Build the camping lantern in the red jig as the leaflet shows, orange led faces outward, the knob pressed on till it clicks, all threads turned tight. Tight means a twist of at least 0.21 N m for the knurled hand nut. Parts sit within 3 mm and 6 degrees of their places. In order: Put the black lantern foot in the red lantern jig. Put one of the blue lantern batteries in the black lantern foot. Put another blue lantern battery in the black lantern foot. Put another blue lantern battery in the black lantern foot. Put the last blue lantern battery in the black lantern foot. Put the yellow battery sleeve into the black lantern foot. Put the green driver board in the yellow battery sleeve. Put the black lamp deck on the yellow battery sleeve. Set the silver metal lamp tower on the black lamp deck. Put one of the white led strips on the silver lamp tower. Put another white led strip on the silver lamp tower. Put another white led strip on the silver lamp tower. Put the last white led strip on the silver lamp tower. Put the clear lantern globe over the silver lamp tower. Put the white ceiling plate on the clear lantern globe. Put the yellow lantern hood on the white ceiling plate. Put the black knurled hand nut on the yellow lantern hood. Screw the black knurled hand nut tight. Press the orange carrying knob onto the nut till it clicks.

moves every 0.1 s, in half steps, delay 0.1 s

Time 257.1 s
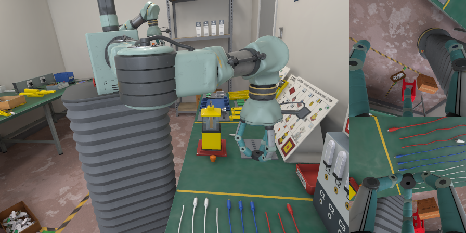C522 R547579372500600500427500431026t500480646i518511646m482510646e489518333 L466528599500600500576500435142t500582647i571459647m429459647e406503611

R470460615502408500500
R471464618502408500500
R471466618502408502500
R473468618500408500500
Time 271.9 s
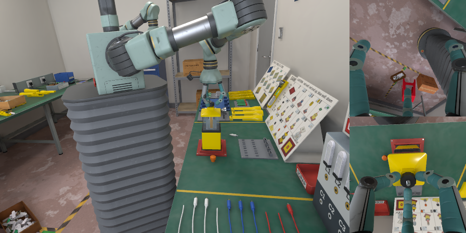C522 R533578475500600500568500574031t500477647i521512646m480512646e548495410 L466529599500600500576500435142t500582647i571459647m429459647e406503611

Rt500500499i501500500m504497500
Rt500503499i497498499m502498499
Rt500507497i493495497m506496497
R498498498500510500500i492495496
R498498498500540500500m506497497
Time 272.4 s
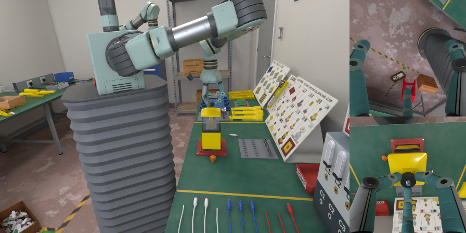C522 R533578475500600500568500574027t500479646i520512646m482510646e548495410 L466529599500600500576500435142t500582647i571459647m429459647e406503611

R498498498500576500500
R498498498500612500500i493496497
R498498498500634500500
R500498498500646500500
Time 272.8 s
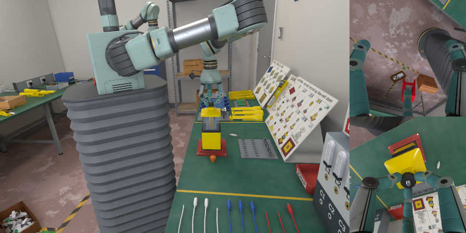C522 R533578475500600500593500538027t500479646i520511646m483511646e549497410 L466529599500600500576500435142t500582647i571459647m429459647e406503611

R500498498500650500500t500507497i491496497m505495497
R500498498500652500500t500508497m506494497
R498498498500652500500t500509497i489495496m508494496
R498498498500652500500
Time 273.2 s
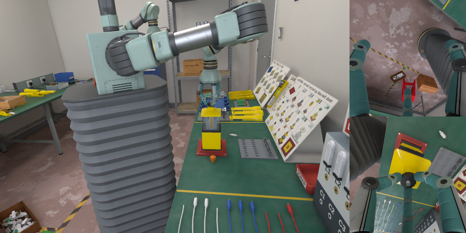C522 R533578475500600500589500455026t500479646i520511646m483510646e550502409 L466529599500600500576500435142t500582647i571459647m429459647e406503611

R498498498500650500500
R500498496500650500500t500509496
R500498496500652500500e503542494
R498498496500652500500
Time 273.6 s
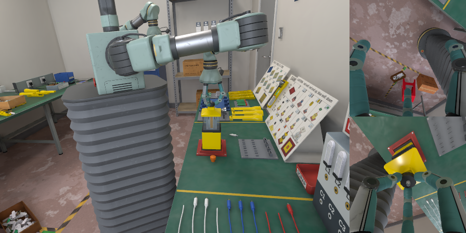C522 R533578475500600500523500403026t500479647i519511646m483510646e550507408 L466529599500600500576500435142t500582647i571459647m429459647e406503611

R498498496500652500500
R498498496500650500500
R498498496500650500500
R498498498500650500500
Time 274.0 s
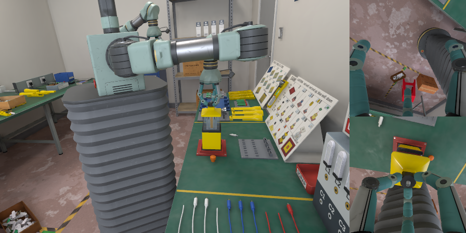C522 R533578475500600501441500419026t500479646i519511646m483510646e551514406 L466529599500600500576500435142t500582647i571459647m429459647e406504610

R498498498500652500500
R498498498500652500500e500550504
R498498498500652500500
R498498496500652500500
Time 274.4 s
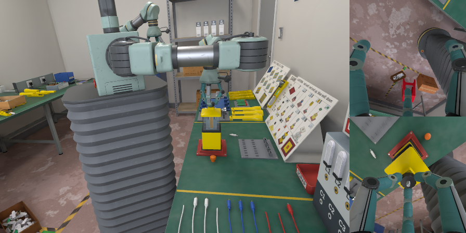C522 R533578475500600501402500482026t500480646i519511646m483511646e551521407 L466529599500600500576500435142t500582647i571459647m429459647e406504610

R498498496500650500500
R498498496500650500500
R498498498500646500500
R498498498500634500500
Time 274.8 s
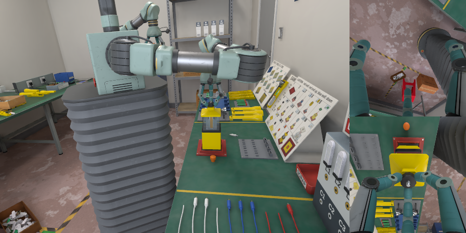C522 R533578475501600500430500572026t500480646i519511646m483511646e550529407 L466529599500600500576500435142t500582647i571459647m429459647e406503611

R498498498500610500500
R496498496500570500500
Rt500506498i492495497m506495497
R496498498500510500500i493496497m505495498
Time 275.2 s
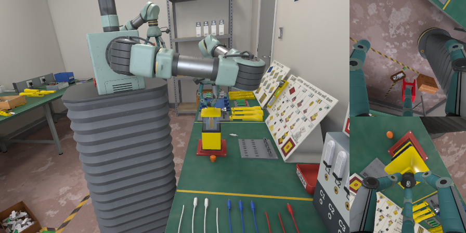C522 R533578475500600500482500598026t500480646i519511646m483511646e549535409 L466529599500600500576500435142t500582647i571459647m429459647e406503611

R498498498i493495497m505495497
Rt500507497i492495496m507494496
Rt500505498i494496497m505496497
Rt500502499i497498499m502498499
Rt500499500i501500500m499500500
Rt500498500i502501500m498501500
Rt500498500i502501500m498501500
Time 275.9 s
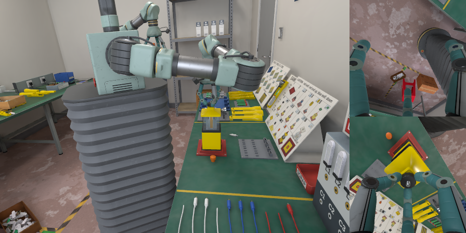C522 R533578475500600500484500599029t500478647i520512646m481511646e549536409 L466529599500600500576500435142t500582647i571459647m429459647e406503611

Rt500498500
hold
R498496498500476500500
R498496498500442500500t500499500m499501500
R498496498500402500500
R498496496500374500500
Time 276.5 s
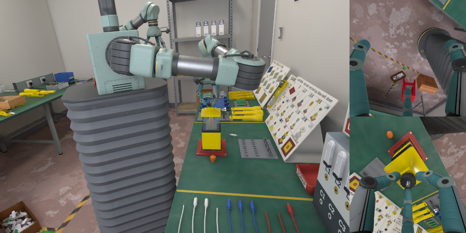C522 R533578475500600500473500596033t500476647i522513646m480512646e550535409 L466529599500600500576500435142t500582647i571459647m429459647e406503611

R498498496500358500500
R498498496500350500500
R498498498500348502500e505460494
R498496498500348502500
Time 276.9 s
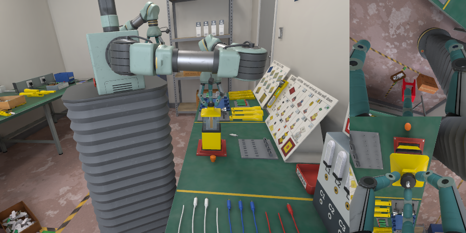C522 R533578475500600500414500551034t500475647i522513646m479513646e550527407 L466529599500600500576500435142t500582647i571459647m429459647e406503611

R498498498500348500500
R498496498500348500500
R498496498500348500500
R498498498500348500500
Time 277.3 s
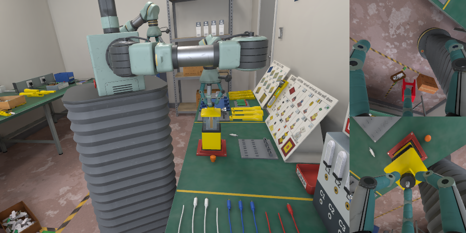C522 R533578475500600500406500466034t500475647i522513646m479513646e551520407 L466529599500600500576500435142t500582647i571459647m429459647e406504610

R498498498500348500500
R498498496500348500500
R498498496500348500500
R498498496500348500500
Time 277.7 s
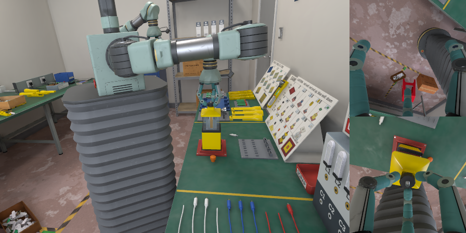C522 R533578475500600499466500406034t500475647i522513646m479513646e551513408 L466529599500600500576500435142t500582647i571459647m429459647e406504610

R498498498500348500500
R498496498500348500500
R498496498500348500500
R500496498500348500500
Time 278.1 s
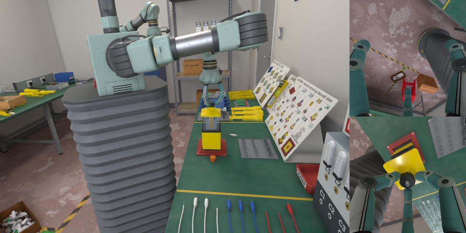C522 R533578475501600500550499413034t500475647i522513646m479513646e550506408 L466529599500600500576500435142t500582647i571459647m429459647e406504610

R498498498500348500500
R500498498500348500500
R498498498500348500500
R498498498500348500500
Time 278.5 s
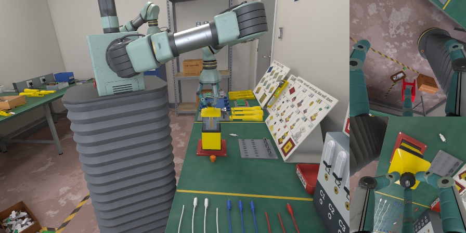C522 R533578475501600500596499472034t500475647i522513646m479513646e549501409 L466529599500600500576500435142t500582647i571459647m429459647e406504610

R498498496498358500500
R498498496498372500500
R498498496500410500500
R498498498500448500500
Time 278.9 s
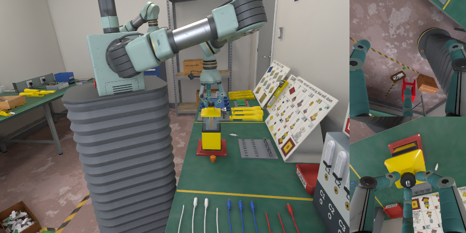C522 R533578475501600500579499561034t500475647i522513646m479513646e548496410 L466529599500600500576500435142t500582647i571459647m429459647e406504610

hold
hold
hold
Rt500502500i499499500m500499500
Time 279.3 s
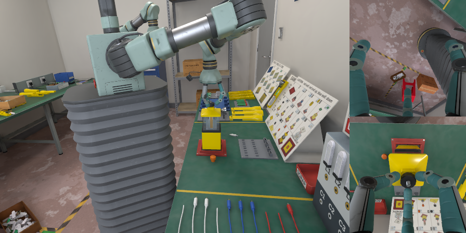C522 R533578475501600500563499577034t500475647i522513646m479513646e548495410 L466529599500600500576500435142t500582647i571459647m429459647e406504610

Rt500505500i496498500m503498500
Rt500505500
Rt500505500i496498500m503498500
Rt500500499i501500500m501499500
Rt500504498i496497498m504498498
R500498498t500507497i491495496m508495497
Rm508495496
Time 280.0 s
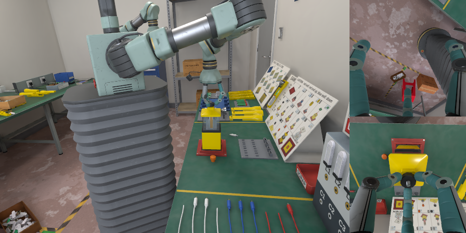C522 R533578475501600500564499577028t500479646i520511647m481511646e548495411 L466529599500600500576500435142t500582647i571459647m429459647e406504610

R498498498500502500500i492496497m506496498
R498498498500524500500
R498498498502558500500
R500498498502598500500m506496497
R500498498502626500500
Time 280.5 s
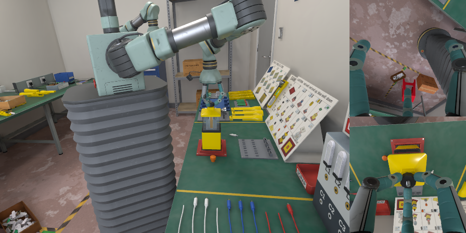C522 R533578475501600500572500569026t500480646i519511646m482511646e548495410 L466529599500600500576500435142t500582647i571459647m429459647e406504610

R500498498502642500500
R498498496502650500500
R498498496502652500500t500508497i491495496m508496497
R498498498500654500500i490495495m509495496
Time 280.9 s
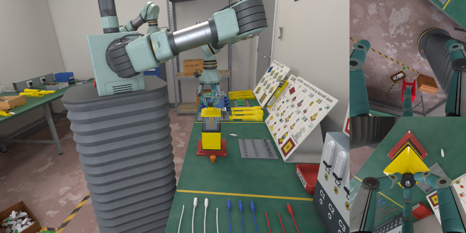C522 R533578475501600500600499501026t500479647i519511646m482511646e549500409 L466529599500600500576500435142t500582647i571459647m429459647e406504610

R498498498500654500500t500509496i489494495
R500498498500654500500m509494496
R498498496502652500500
R498498496502652500500
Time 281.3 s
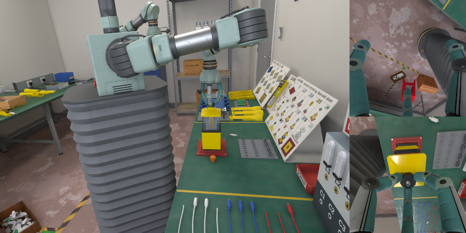C522 R533578475501600500564500423026t500480646i519510646m482511646e550505408 L466529599500600500576500435142t500582647i571459647m429459647e406504610

R498498496502652498500
R498498496500652500500
R498498496500652500500
R500498496500652500500
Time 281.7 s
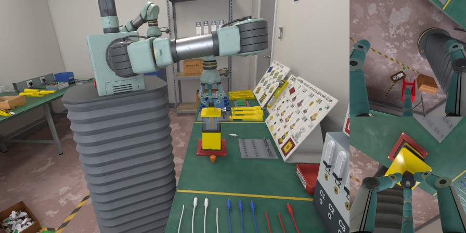C522 R533578475501600500483501402026t500480646i519510646m482510646e551512407 L466529599500600500576500435142t500582647i571459647m429459647e406504610

R498498496500652500500
R498498498500654500500
R498498498500654500500
R498498498500652500500
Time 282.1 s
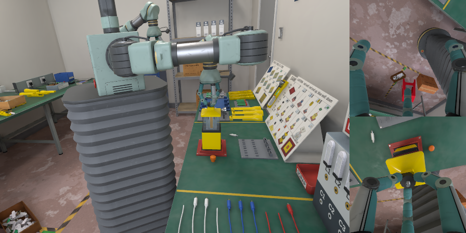C522 R533578475500600500413500450026t500480646i518511646m482510646e551518407 L466529599500600500576500435142t500582647i571459647m429459647e406504610

R498498498500652498500
R498498496500652498500
R498498496502652498500
R498498496502652500500
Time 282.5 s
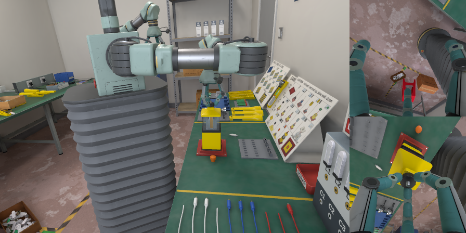C522 R533578475501600499406501535026t500480646i518511646m482510646e551526408 L466529599500600500576500435142t500582647i571459647m429459647e406504610

R498498496502642500500
R498498498500628500500
R498498498500590500500
R498498498500552500500t500507497i492495496m508495496
